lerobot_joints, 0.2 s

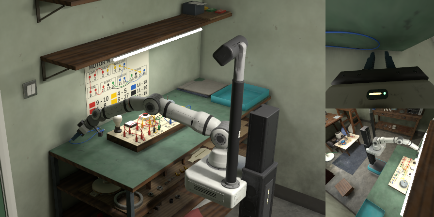R joints -12 72 45 -153 -21 -35, 927 216 48, 64 30 -71, -42 91 1, 29. Torso joints 522. Base. Camera -1007 1899 1337, 56 -73 -40, -79 -61 1
{"j1.pos": -11.6, "j2.pos": 71.9, "j3.pos": 45.0, "j4.pos": -152.6, "j5.pos": -21.1, "j6.pos": -34.9, "grip.pos": 26, "t1.pos": 521.9, "forward.pos": 0.0, "left.pos": 0.0, "turn_left.pos": 0.0}

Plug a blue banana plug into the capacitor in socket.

{"j1.pos": -11.7, "j2.pos": 72.0, "j3.pos": 45.0, "j4.pos": -153.1, "j5.pos": -20.8, "j6.pos": -34.6, "grip.pos": 26, "t1.pos": 521.9, "forward.pos": 0.0, "left.pos": 0.0, "turn_left.pos": 0.0}
